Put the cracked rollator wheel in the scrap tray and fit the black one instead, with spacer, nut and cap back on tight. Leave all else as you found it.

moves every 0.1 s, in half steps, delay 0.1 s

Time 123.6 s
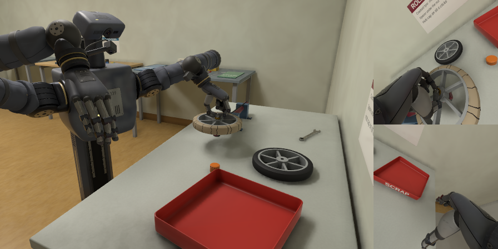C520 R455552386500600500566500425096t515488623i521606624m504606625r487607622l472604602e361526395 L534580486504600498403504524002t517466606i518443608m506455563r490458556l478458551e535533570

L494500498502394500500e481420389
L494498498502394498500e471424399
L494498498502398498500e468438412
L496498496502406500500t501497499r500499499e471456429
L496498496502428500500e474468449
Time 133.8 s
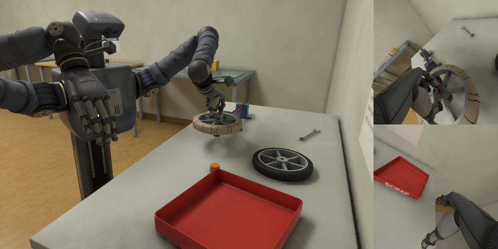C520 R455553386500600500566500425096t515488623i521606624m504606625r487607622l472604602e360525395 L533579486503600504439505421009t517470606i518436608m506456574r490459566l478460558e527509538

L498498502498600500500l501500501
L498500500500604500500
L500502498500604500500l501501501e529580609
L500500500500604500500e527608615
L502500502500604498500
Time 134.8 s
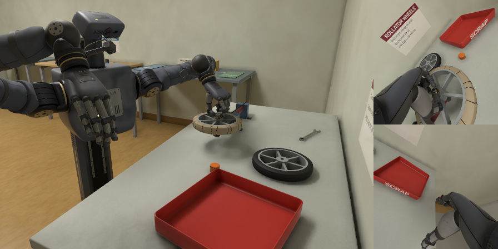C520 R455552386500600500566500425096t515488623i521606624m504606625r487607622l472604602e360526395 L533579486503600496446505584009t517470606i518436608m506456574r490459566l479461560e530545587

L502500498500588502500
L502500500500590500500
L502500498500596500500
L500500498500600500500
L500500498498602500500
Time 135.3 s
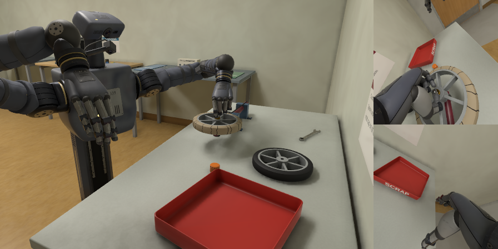C520 R455552386500600500566500425096t515488623i521606624m504606625r487607622l472604602e360526395 L533579485498600496528505596009t517470606i518436608m506456574r490459566l479461560e531547586

L500500498498604500500
L500500496500602500500
L500500496500594500500
L498500498500574500500e515480427
L498500500500550500500t500498500i500502500
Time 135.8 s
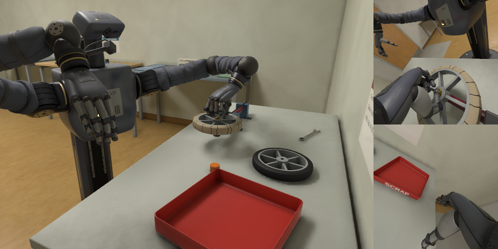C520 R455552386500600500566500425096t515488623i521606624m504606625r487607622l472604602e360526395 L533579485495600498594506533009t517470606i518436608m506456574r490459566l479461560e538541564

L500498502500526498500t500495500i500505500
hold
L500500500t500501500i500505500
Li501505500
Li501505500
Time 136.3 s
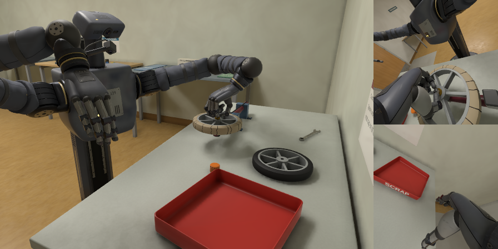C520 R455552386500600500566500425096t515488623i521606624m504606625r487607622l472604602e360526395 L533579485495600499599505509004t517467606i518441608m506456574r490459566l479461560e539539558

Lt501500500i500501500
Lt501497499i500502498m500500499r500500499l500500499
Lt501494498i501504497m500500497r500500497l500500497
Lt500494498i501505497l501500497
Lt500494498i501506497m500500497r500500497
L500500500500490500500i501507497m500500497r500500497l501499497
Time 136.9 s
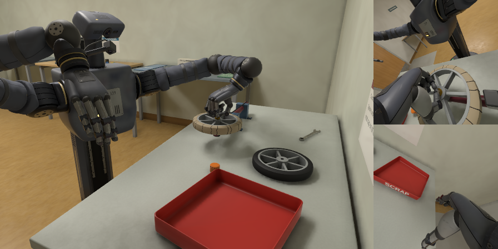C520 R455552386500600500566500425096t515488623i521606624m504606625r487607622l472604602e360526395 L533579485495600499599505510002t518467606i519443608m506456571r490460563l479461557e539538558

L500500500500476500500m500500497
L500500500500452500500m500500497r500500497l500500498
L502500502500430500500m500500497r500500497l500500498e485512567
L502500502500414500500
L502502502500406500500m500500497r500499497l500499498
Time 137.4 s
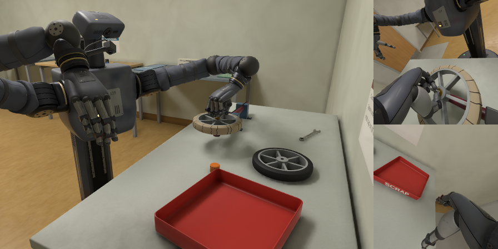C520 R455553386500600500566500425096t515488623i521606624m504606625r487607622l472604602e360526395 L533579485495600498590505543002t517467607i519443608m507456567r490460559l479460554e538540567

L500502504498404500500
L500502504500404500500
L498502504500408500500m500499498r499499499l500499499
L498500502498414500500
L498500502498434500500
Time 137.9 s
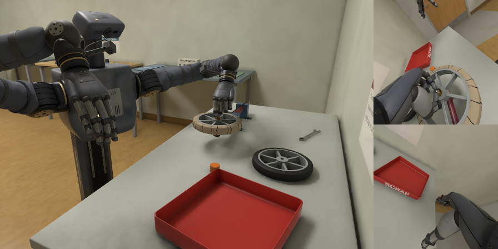C520 R455552386500600500566500425096t515488623i521606624m504606625r487607622l472604602e360526395 L534579485499600496523505597002t517466606i518443609m507456564r490459557l479459551e531549586

L498500500500458500500r500498499
L498500500500478500500
hold
hold
L498500500502500498500t501496498i501506496
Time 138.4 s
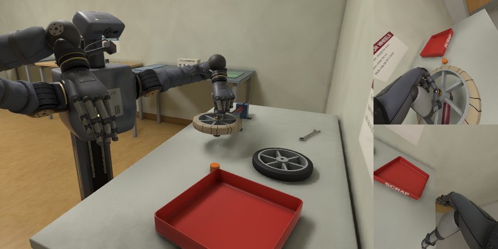C520 R455552386500600500566500425096t515488623i521606624m504606625r487607622l472604602e360526395 L534579485500600494486506599002t517466606i518443609m507455562r490457556l478459551e529551590

Lt500498499i500503498
Lt500501500i500499500
Lt500502500i500498500
Lt500504500i500497500
hold
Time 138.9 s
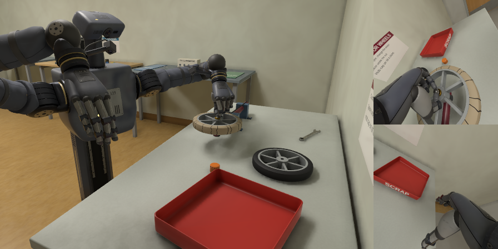C520 R455552386500600500566500425096t515488623i521606624m504606625r487607622l472604602e360526395 L534579485501600495486506599004t517467606i518441609m507455562r490457556l478459551e529551590

Lt500501500i499497500m500500501r500501501l500500501
Lt501498500i500498499m500501505r500502504l500501503
Lm500502507r500501503
Lm500502508r500502506l501502505
Lt500498500i500503500m500500507r500501507l501501506
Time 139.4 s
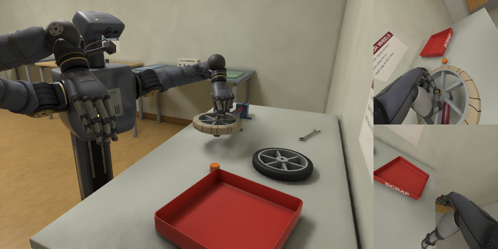C520 R455552386500600500566500425096t515488623i521606624m504606625r487607622l472604602e360526396 L534579485501600495486505599007t517469606i518438608m507456567r490458559l478459553e529551589

Lt500495500i500505500r500501506
Li500505500l500500503
Lt500501500i501505500
Lt500500499i500502499
Lt501497497i501503497m500500498r500500498l500500498
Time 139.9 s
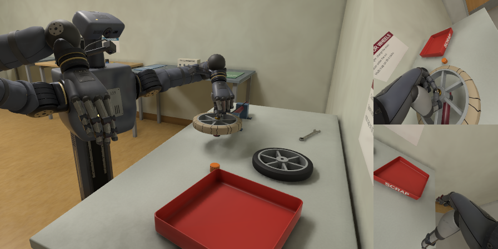C520 R455552386500600500566500425096t515488623i521606624m504606625r487607622l472604602e360526395 L534579485501600495487505599003t517467607i518442609m507456574r490460566l479461560e529551589

Lm500500497r500500497l501500497
L500498500t501495498i501504498m500500497r500500497
L500496500t500496499m500500497r500500497l501499497
L500492500m500500497r500500497
L500488500m500500497r500500497l500500498
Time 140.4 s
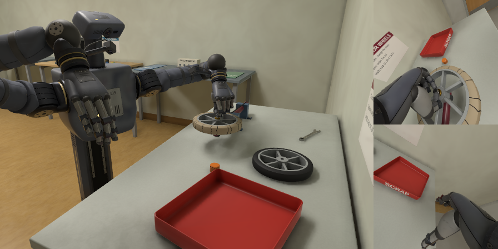C520 R455552386500600500566500425096t515488623i521606624m504606625r487607622l472604602e360526395 L534579485501600495486505599002t518466606i519442608m507456570r490460562l479461556e529550589

L498484500m500500497r500500497l500500498
L498482500e500490498
L500484500m500500497r500499498l500499498e498486500
L500488500e500492498
hold
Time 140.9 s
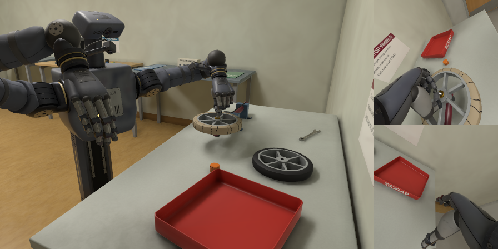C520 R455553386500600500566500425096t515488623i521606624m504606625r487607622l472604602e360526395 L534574485501600495486505599002t517466606i519442608m507456565r490459558l479459553e529548589

L500500500m500499500r499499499
hold
hold
hold
L492494492
L483490479
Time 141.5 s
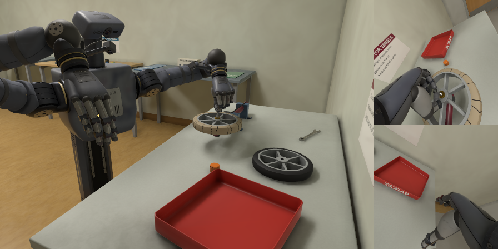C520 R455552386500600500566500425096t515488623i521606624m504606625r487607622l472604602e360525395 L534574485501600495486505599003t517466606i519442608m507455565r490458557l478459552e529548589

L468490458500498500500
L453492440
L441496425500496500500e519438431
L436500417e516430419
L438508421500498500500e512438414
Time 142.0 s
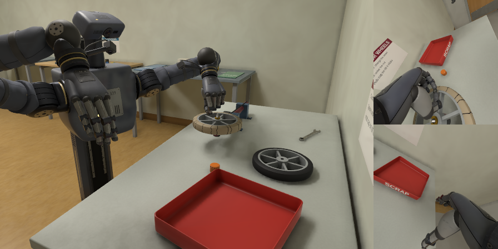C520 R455553386500600500566500425096t515488623i521606624m504606625r487607622l472604602e360526395 L522572470501600495484505599003t517466606i519442608m507455565r490458557l478459552e533537577

L441522427500496500500e508450414
L451548438
L459570446498498500500
L464582454498496502500
L468588460
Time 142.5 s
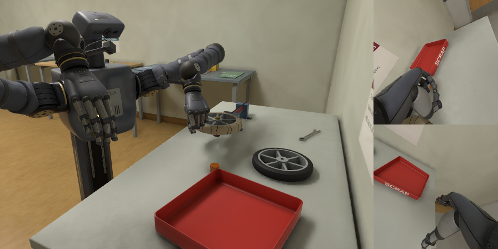C520 R455552386500600500566500425096t515488623i521606624m504606625r487607622l472604602e360526396 L508584452501600495482505598003t517466606i519442608m507455565r490458557l478459552e536526553

L475590469498498500500e509522434
L481584477e509526446
L489568487500498500500
L498550496500498500500
L502530500
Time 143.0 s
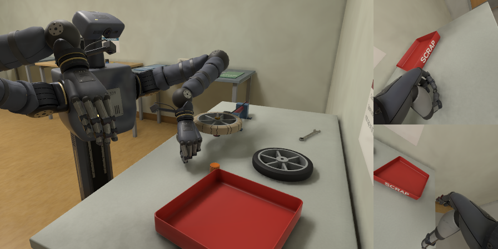C520 R455552386500600500566500425096t515488623i521606624m504606625r487607622l472604602e360526396 L502606445501600496480505598003t517466606i519442608m507455565r490458557l478459552e538532537

L500514502
L500506502
L500502500
hold
hold
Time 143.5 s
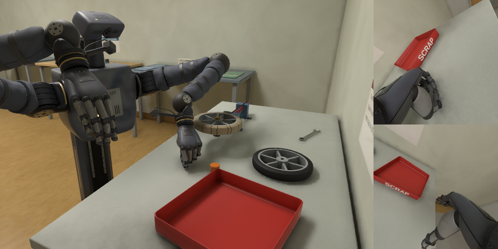C520 R455552386500600500566500425096t515488623i521606624m504606625r487607622l472604602e360526395 L502609445501600495480505598003t517466606i519442608m507455565r490458557l478459552e539535536

Lt501498499i500502499
Lt500501500i500501500
Lt500502500i500499500
Lt500503500i500497500
Lt500504501i500495500
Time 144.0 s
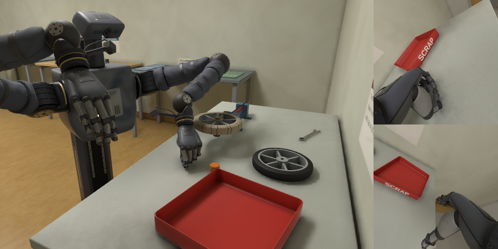C520 R455552386500600500566500425096t515488623i521606624m504606625r487607622l472604602e360526395 L502609445501600495480505598004t517467606i519442608m507455565r490458557l478459552e539536536

Lt500505501i499493500m500501502r500500502l500500502
Lt500505501i499494500m500501505r501502503
Lt500505501i499497500m500500506r500501506l501503503
L500496502t500504501m500500506l501502503
L500488502i500501500r500500504l501501503
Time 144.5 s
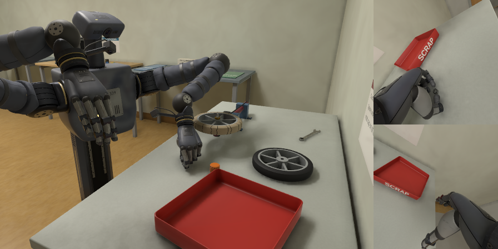C520 R455552386500600500566500425096t515488623i521606624m504606625r487607622l472604602e360526395 L502609446501600495479505598013t517473606i517434608m507456571r490460563l479461556e539535536

L502468500t499506501i499496500m500501503
L504446502t500502500r500500502l500500502e491466520
L510426510e488458535
L517412523i500499500r500500501l500500502e487462553
L527406531t500499500e489472568
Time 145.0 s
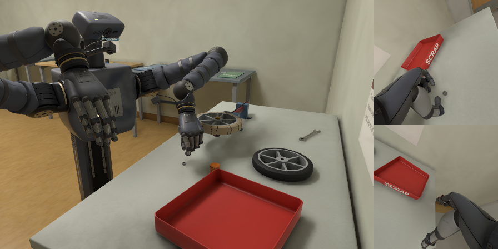C520 R455552386500600500566500425096t515488623i521606624m504606625r487607622l472604602e360526396 L505593448501600495479505598018t517476606i517430608m507457574r490460566l479461559e537527544

L534406538e489482572
L540416546e489494574
L546430552
L553452561
L563474571
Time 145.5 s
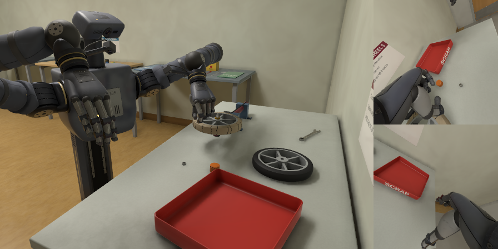C520 R455552386500600500566500425096t515488623i521606624m504606625r487607622l472604602e360526395 L515573459501600495479505598017t517476606i517430608m507457574r490460566l479461560e535526561

L568490577
L572498582
L568504577
L559510569
L544516550
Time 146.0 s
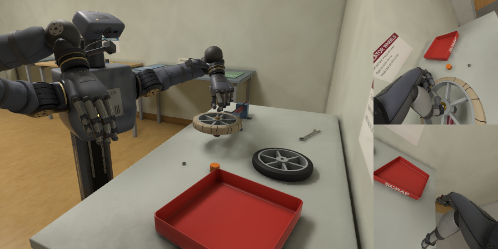C520 R455552386500600500566500425096t515488623i521606624m504606625r487607622l472604602e360526395 L534571481501600494480506598017t517476606i517430608m507457574r490460566l479461560e532542583

L527518529
L511516513
L504508504
hold
hold
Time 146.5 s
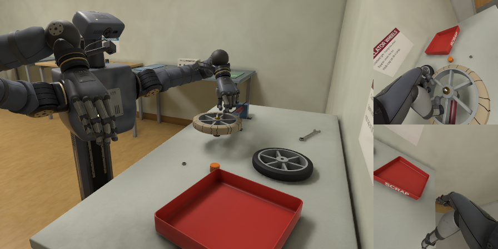C520 R455552386500600500566500425096t515488623i521606624m504606625r487607622l472604602e360526395 L539575486501600495480505598017t517476606i517430608m507457574r490460566l479461560e529549589

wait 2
L494502498
L488506497
L482514497
L482520495
L486522495
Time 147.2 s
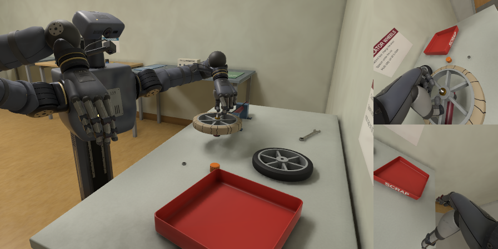C520 R455552386500600500566500425096t515488623i521606624m504606625r487607622l472604602e360526395 L536577486501600495480505598017t517476606i517430608m507457574r490460566l479461560e529550589

L492522498
L496518500
L500512502
hold
L500502500
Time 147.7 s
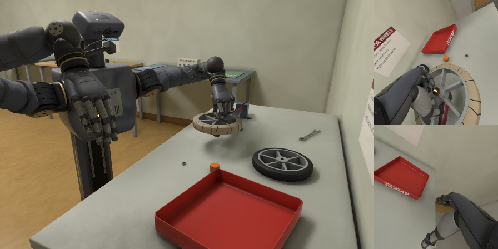C520 R455552386500600500566500425096t515488623i521606624m504606625r487607622l472604602e360526395 L535582486501600495480505598017t517475606i517430608m507457574r490460566l479461560e529551590

Lt500497500i500504500
Lt500496500i500505500
Li501505500
Li501505500
Lt501498500i501505500
Lt500498501i500505500
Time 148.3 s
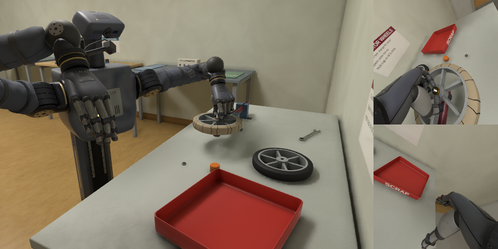C520 R455552386500600500566500425096t515488623i521606624m504606625r487607622l472604602e360526395 L535582486501600495480505598011t517472606i518436608m507457574r490460566l479461560e529551590

Lt500497501i500505500
Lt500501500i500501499
Lt501498499i501503498m500500498r500500499l500500499
Lm500500497r500500497l501500497
Lt500496499i500504498m500500497
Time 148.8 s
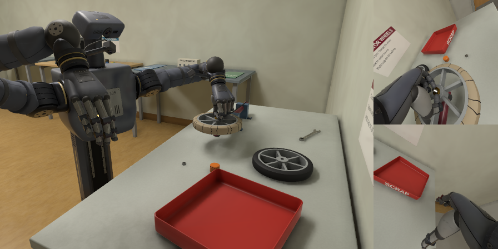C520 R455552386500600500566500425096t515488623i521606624m504606625r487607622l472604602e360526395 L535582485501600495480505598008t517471606i518440608m507457574r490460566l479461559e529551590

Lm500500497r500500497l501499497
Li501505498m500500497r500500497l501500497
Lm500500497l500500498
Lm500500497r500500497l500500498
hold
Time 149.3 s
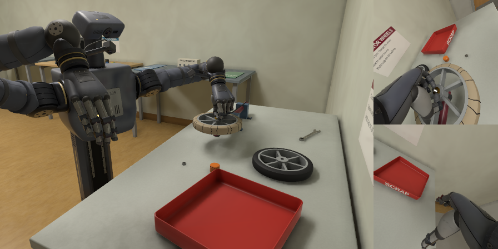C520 R455552386500600500566500425096t515488623i521606624m504606625r487607622l472604602e360526395 L535581486501600495480505598006t518469606i518439608m507457569r490460561l479461555e529551590

L500498500m500499497r500499498l500499499
L500496500
L500490498
L500482500r499499499l500499499
L500478500
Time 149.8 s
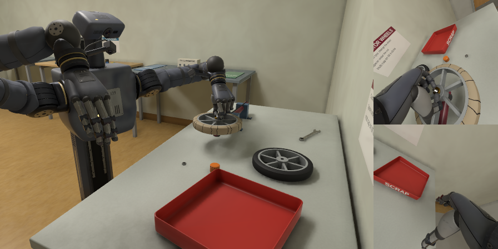C520 R455552386500600500566500425096t515488623i521606624m504606625r487607622l472604602e360526395 L535581486501600495480505598007t518469607i518439608m507456565r490459559l479460553e529551590

L500478500
L500482500
L500486500
Le498490500
hold
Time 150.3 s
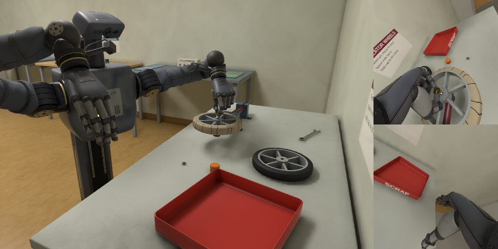C520 R455552386500600500566500425096t515488623i521606624m504606625r487607622l472604602e360526395 L535575486501600495480505598006t518469607i518439608m507456565r490458558l478459552e529549589

hold
L500500500
hold
hold
L508492500500504500500
L520486501500510500500
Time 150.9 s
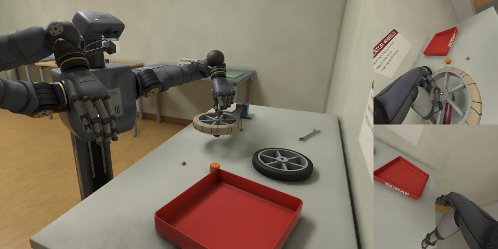C520 R455552386500600500566500425096t515488623i521606624m504606625r487607622l472604602e360526396 L535575486501600495480505598006t518469607i518439608m507456565r490458558l478459552e529548589

L544484502500520500500
L568488503500528500500
L588494502500532500500
L600500503500534500500
L600508505498534498500
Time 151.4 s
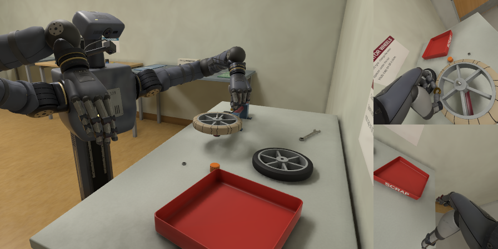C520 R455552386500600500566500425096t515488623i521606624m504606625r487607622l472604602e360526396 L555572486499600495506505600006t518469607i518439608m507456565r490458558l478459552e532545583

L594520504498534498500
L582542504500534498500e523484445
L566566501500534498500
L548582500500534498500
L532592502500534498500
